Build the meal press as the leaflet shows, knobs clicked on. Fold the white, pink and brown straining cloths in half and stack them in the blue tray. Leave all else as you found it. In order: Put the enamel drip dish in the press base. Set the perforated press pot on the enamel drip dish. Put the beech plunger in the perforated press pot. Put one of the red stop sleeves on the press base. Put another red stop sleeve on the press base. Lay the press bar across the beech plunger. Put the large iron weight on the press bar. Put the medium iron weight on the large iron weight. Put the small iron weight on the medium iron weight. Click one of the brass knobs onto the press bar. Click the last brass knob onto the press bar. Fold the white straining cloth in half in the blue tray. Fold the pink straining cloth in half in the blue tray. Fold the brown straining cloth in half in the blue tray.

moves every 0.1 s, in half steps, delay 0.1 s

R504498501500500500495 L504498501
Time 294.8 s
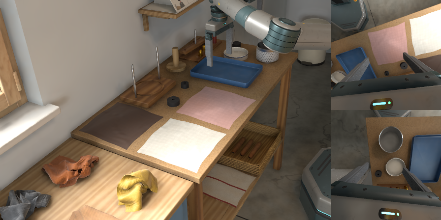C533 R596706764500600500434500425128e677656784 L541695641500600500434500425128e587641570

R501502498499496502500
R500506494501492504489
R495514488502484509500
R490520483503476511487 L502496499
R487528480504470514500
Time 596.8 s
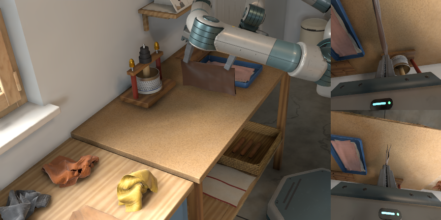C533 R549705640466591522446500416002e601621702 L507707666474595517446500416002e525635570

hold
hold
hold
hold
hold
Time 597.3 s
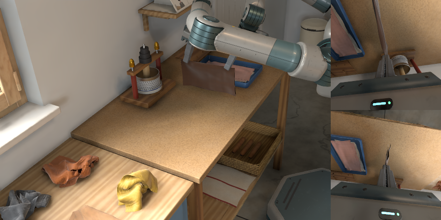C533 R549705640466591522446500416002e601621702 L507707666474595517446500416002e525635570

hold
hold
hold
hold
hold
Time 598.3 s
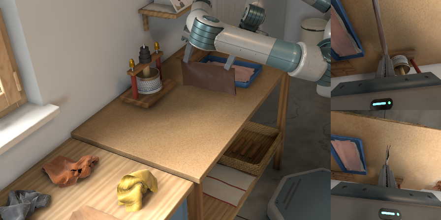C533 R549705640466591522446500416002e601621702 L507707666474595517446500416002e525635570

hold
hold
R504498501
R507498510 L505498510
R511498520 L511498520
R517498536 L517498536
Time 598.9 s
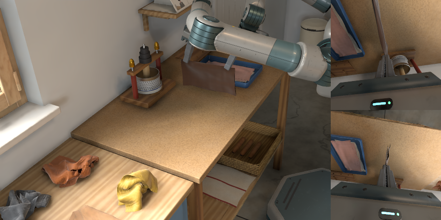C533 R549705640466591522446500416002e601621702 L507707666474595517446500416002e525635570

R523498550 L523496550
R527498564 L528496562
R532498571 L532494571
R532498576 L532496576e513498577
R534500576 L532496576e517498580
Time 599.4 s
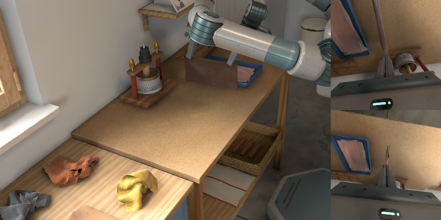C533 R554705651466591522447500415002e605620711 L511707677474595517446500416002e526635580

R534500576 L534498576e519498580
R534500576 L534498576
R534500576 L536498577
R534500576 L534498576
R536500577e556506568 L534500576
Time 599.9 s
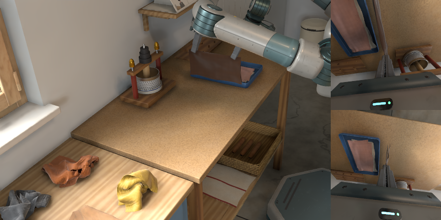C533 R560706666466591522447500415002e614621725 L517707692474595516446500416002e529634595

R536500577e558506566 L535500574
R537500575 L537500575502498501500
R537502575 L537500575
R537502575 L537502575
R537504573501498498500 L537504573e538512577
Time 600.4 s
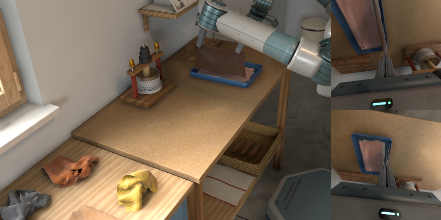C533 R567706681466591522447500415002e625622738 L524707707474595516447500415002e535635610

R537506573 L537504573e542512579
R540506572 L540506572e545512577
R540508572502500501500 L540506570
R542508570 L540508570
R543510568e573522550 L541510568
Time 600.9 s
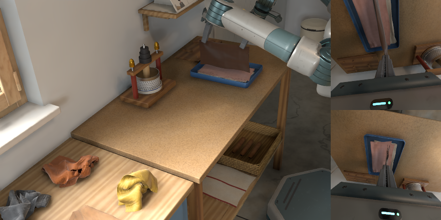C533 R574708696466591521447500415002e639626750 L531708721474595516447500415002e543637624

R543512568e577524549 L543512568
R542512564e576526547 L544512565
R541512562e575528544 L541512562
R535510554e566526538 L537508554
R531510546e556522529 L531508546
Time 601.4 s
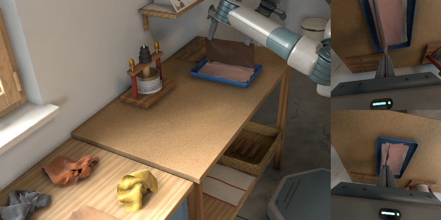C533 R582710709465591522447500415002e654630759 L539711735474595516447500415002e552642637

R523508536 L526506534
R518504526 L518504524
R513500514 L511502513
hold
hold
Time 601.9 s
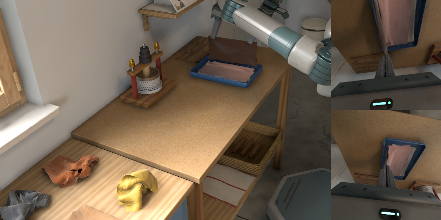C533 R586712716466591522447501415002e663633764 L544712741474595517447500415002e559644644

hold
hold
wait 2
R499498496 L500496494
R498498493 L498496491
hold
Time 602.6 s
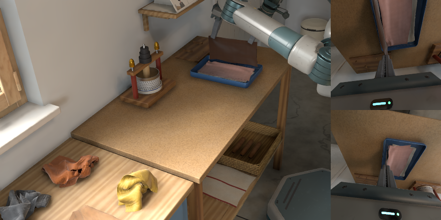C533 R586712716466591522447501415002e663633764 L544713741474595517447500415002e559645645

hold
hold
hold
hold
hold
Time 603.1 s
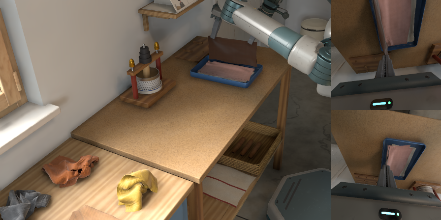C533 R586712715466591522447501415002e663633764 L543712741474595517447500415002e558644644

hold
hold
hold
hold
hold
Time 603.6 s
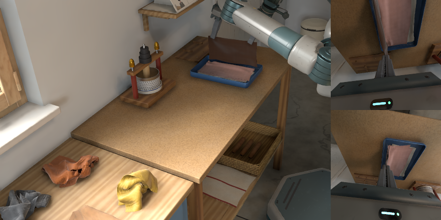C533 R586712715466591522447501415002e663633764 L543712741474595517447500415002e558644644

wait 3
R498504493 L498504493
R495510488 L495510490
R491516481 L490516483
R486520475501498498500 L488520476
R484522468503498497500 L484522468503500497500
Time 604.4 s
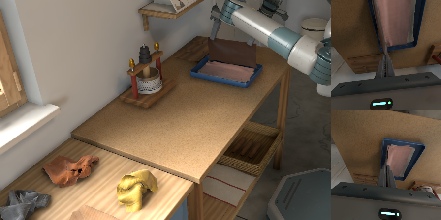C533 R585714714466591522447501415002e661634763 L542714739473595517447500415002e557645643

R481524465505500497500 L481524463505500495500
R478524460507500496500 L478524460508500494500
R476524460509500496500 L479524459508500494500e454506451
R478524460510500495500 L478524460510500495500
R480526461512500493500 L480526461512500493500
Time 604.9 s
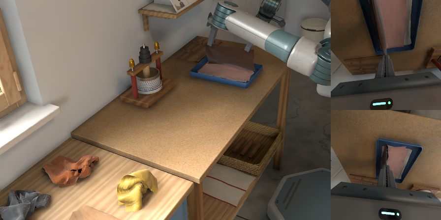C533 R581718707468591526448505415002e648634759 L538719733476595520447505415002e549646635

R481528463513500491500e416498451 L481526463513500491500
R481528463515500492500e413498446 L481530463515500490500
R481528463517500490500 L481528463515500490500
R481530465517500490500 L481530465518500488500
R483530466520498489500 L483530466520500489500
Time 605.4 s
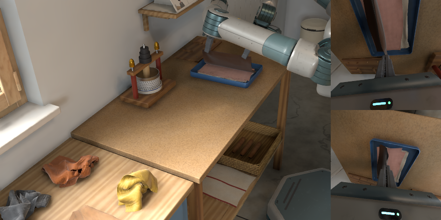C533 R577724701473590534448516416002e632633750 L534725726481594529448516416002e539648624

R482530468520500487500 L482530468520500487500
R484530468522500488500 L484528468522500488500
R484530470522500488500 L486530469523500486500
R485530471522500488500 L485530471523500486500
R485530471522500488500 L487530471523500486500
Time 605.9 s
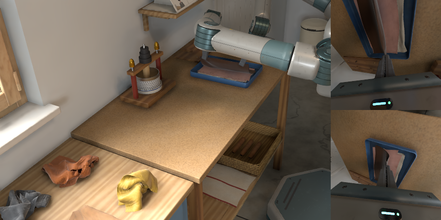C533 R573731695481587546450532420002e615635736 L530731721489590542450532420002e530655610

R487530473522500488500 L487528473522500488500
R487530473522498488500 L486528475522500488500
R488528476522498488500 L488526478522500488500
R490526478520498489500 L490526478520500487500e481548443
R491524481517500490500 L491524481518500488500
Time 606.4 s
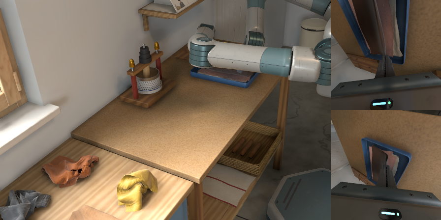C533 R570737690488580559454548425002e602639721 L527737716497583555453548425002e523665596

R492522483515500492500 L492522483515500492500
R496518486512500493500 L496518486512500493500
R496514491 L497514489
R498506493505500497500 L498508493505500497500
hold
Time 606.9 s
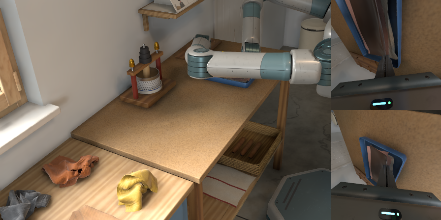C533 R569741687492575566457557430002e595644711 L526741713501578562456556430002e521672588

R502500499
hold
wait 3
R503500503 L504498501
hold
hold
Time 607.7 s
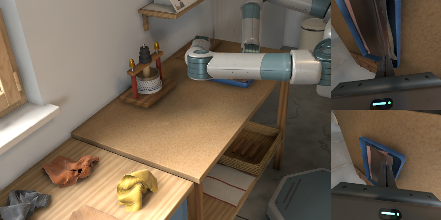C533 R568741687493575566457557430002e594645710 L525742713502578563457557430002e521673587

L504498501
hold
hold
R502498501500500500516 L502498501500500500516
hold
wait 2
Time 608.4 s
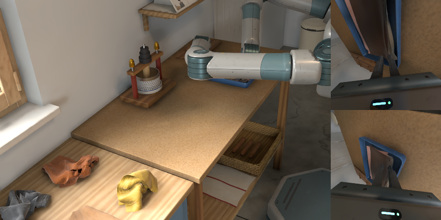C533 R569741687493575566457557430018e594645711 L526742713502578563457557430018e521673587

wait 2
R501492496 L502494499
R498484493 L500486494
R494472484499500502503 L494472484499500502504
R490458476 L490458476
R487446467497502503507 L487446465497500503507
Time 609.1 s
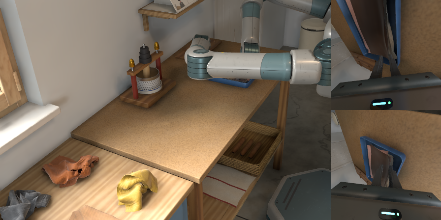C533 R568739686492575566457557430021e594644710 L525740712502578563456557430022e521672586

R485438456492502506500e505458481 L487438457492500506500
R486436448487502509510 L490434449485500510510
R490436441480502513500 L491434443480502513500e502428484
R491436437477502514510 L495434438475502514510e506422487
R493436436475502516500 L495436436475502516500
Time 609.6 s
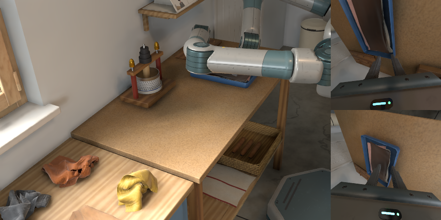C533 R565728677489579560453550427048e596636707 L522728703497582557453549426048e520663581

R496438432475502516512 L498438433473502515513
R501442430475502516500 L501442430475502516500
R506444427475500516514 L508444427475500514514
R513448427477500514500 L513448425477500514500
R518450424478500512515 L518450424478500512514
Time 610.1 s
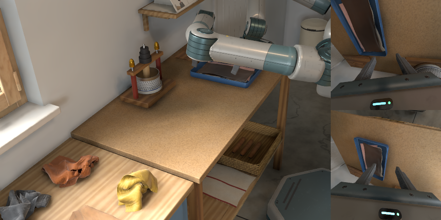C533 R564716663481586547448532420074e599629708 L522717689489590543449532420075e521648577

R520452423480500513500 L519452424478500512500e513442475
R520452423480500513514 L519454424478500512514e515442477
R520452423480500511500 L518454424480500513500e517444478
R519454424480500511512 L519454424480500513512
R519454426480500511500 L519454426480500511500
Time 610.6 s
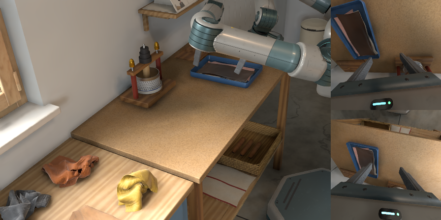C533 R567707648473590535446516417114e600624705 L525708674481593530446516417114e524637572

R517458432482500512509 L517458432481500509509
R516462442485500510500 L515462440483500508500
R514470452488500507504 L512468451485500508504
R510476463490500505500 L511474462
R507482475493500504500 L509484476493500504500
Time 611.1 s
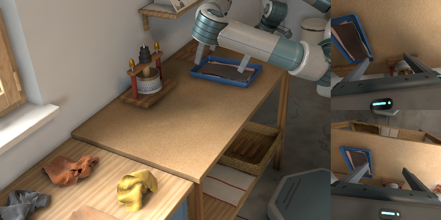C533 R570700636467591525446504416128e601620701 L527700662475595520446503416128e527628567

R506490487 L506490485
L504494495
hold
hold
hold
